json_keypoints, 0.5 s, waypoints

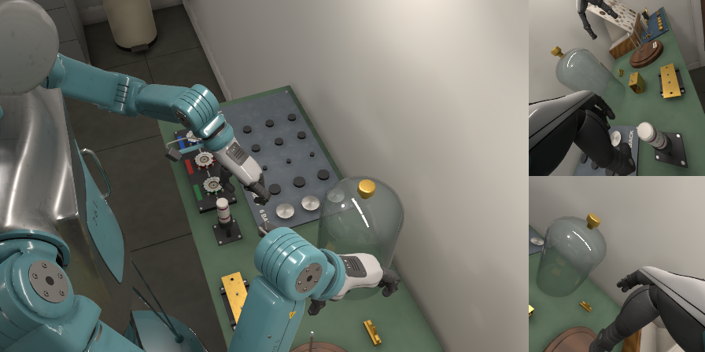R 478 -284 218, 0 0 -100, 100 0 0, 96, tips 15 -12 123, 21 106 124, 4 106 125. L 405 43 101, 1 -1 -100, -64 77 -1, 32, tips 16 -14 111, 16 -77 109, 6 -44 75. Base. Camera 261 -584 955, 18 61 -77, 94 -33 -4
{"right": {"points": [477.6, -283.5, 338.3, 419.6, -283.6, 218.3, 535.6, -283.6, 218.3], "thumb": [15.0, -12.0, 123.1], "index": [21.2, 105.6, 124.3], "middle": [4.0, 106.3, 125.3]}, "left": {"points": [404.7, 44.1, 221.4, 388.9, 63.3, 101.1, 421.8, 23.5, 101.6], "thumb": [15.9, -13.9, 111.1], "index": [16.1, -77.5, 108.9], "middle": [6.0, -43.7, 74.6]}, "base": [0.0, 0.0, 0.000]}

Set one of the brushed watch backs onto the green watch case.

{"right": {"points": [478.4, -283.3, 338.0, 420.3, -283.4, 218.0, 536.3, -283.3, 218.0]}, "left": {"points": [457.8, 46.8, 191.3, 444.3, 63.6, 71.0, 473.9, 28.0, 71.7], "thumb": [15.7, -18.8, 107.0], "index": [16.0, -73.9, 106.9], "middle": [6.0, -43.7, 73.6]}, "base": [-0.2, 0.7, 0.000]}
